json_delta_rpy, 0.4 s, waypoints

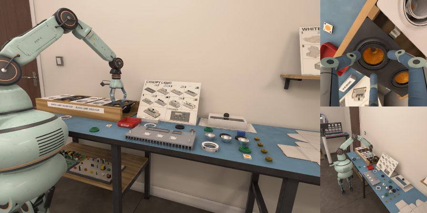R -244 -515 926, 1 1 -100, 13 -99 -1, 64, tips 0 -39 147, 36 20 146, -34 20 147. Base. Camera -854 478 1150, 28 -93 -22, -96 -29 3

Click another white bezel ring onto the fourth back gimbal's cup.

{"arm": {"position": {"x": -48.8, "y": 12.5, "z": 21.9}, "rotation": {"roll": -0.1, "pitch": 0.1, "yaw": -8.8}, "thumb": {"thumb_x": 0.0, "thumb_y": -0.5, "thumb_z": 0.4}, "index": {"index_x": -1.4, "index_y": -0.2, "index_z": 0.0}, "middle": {"middle_x": -0.2, "middle_y": 0.1, "middle_z": -0.1}}, "base": {"forward": -0.1, "left": 0.0, "turn_left": 0.0}}
